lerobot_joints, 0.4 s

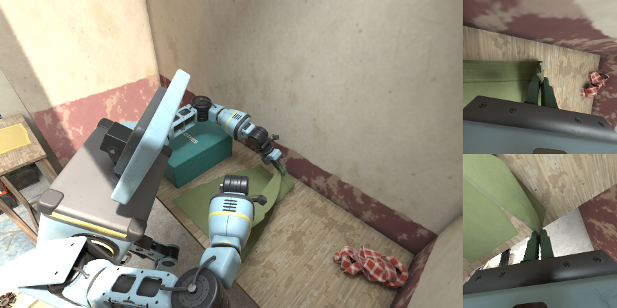R joints 138 16 -95 102 -76 91 -123, 450 -31 177, 4 -8 -100, 47 -88 9, 5. L joints 126 60 -102 95 77 -47 82, 652 344 105, 59 -17 -79, 48 -71 51, 7. Torso joints 366. Base. Camera 438 -480 924, -2 75 -66, 100 5 2
{"right_j1.pos": 137.7, "right_j2.pos": 16.4, "right_j3.pos": -95.0, "right_j4.pos": 102.3, "right_j5.pos": -76.3, "right_j6.pos": 91.0, "right_j7.pos": -123.4, "right_grip.pos": 5, "left_j1.pos": 125.5, "left_j2.pos": 60.4, "left_j3.pos": -102.2, "left_j4.pos": 95.1, "left_j5.pos": 76.9, "left_j6.pos": -46.9, "left_j7.pos": 81.5, "left_grip.pos": 7, "t1.pos": 365.9, "forward.pos": 0.0, "left.pos": 0.0, "turn_left.pos": 0.0}

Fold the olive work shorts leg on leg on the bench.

{"right_j1.pos": 136.9, "right_j2.pos": 16.9, "right_j3.pos": -95.5, "right_j4.pos": 97.3, "right_j5.pos": -77.3, "right_j6.pos": 91.6, "right_j7.pos": -129.5, "right_grip.pos": 6, "left_j1.pos": 126.5, "left_j2.pos": 56.5, "left_j3.pos": -104.1, "left_j4.pos": 90.6, "left_j5.pos": 77.2, "left_j6.pos": -45.7, "left_j7.pos": 82.6, "left_grip.pos": 6, "t1.pos": 365.9, "forward.pos": -26.3, "left.pos": 15.9, "turn_left.pos": -0.9}
